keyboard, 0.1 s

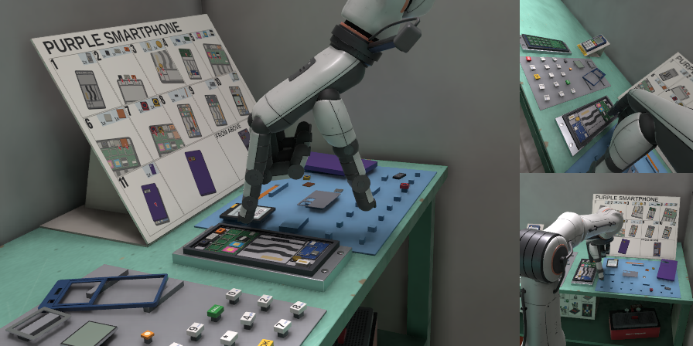R 40 275 739, 5 100 0, -100 5 0, 92, tips 22 -12 176, 22 140 179, 9 62 105, -14 57 94, -30 55 85. Base. Camera 1098, -2 30 95, 100 5 0

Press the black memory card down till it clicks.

-
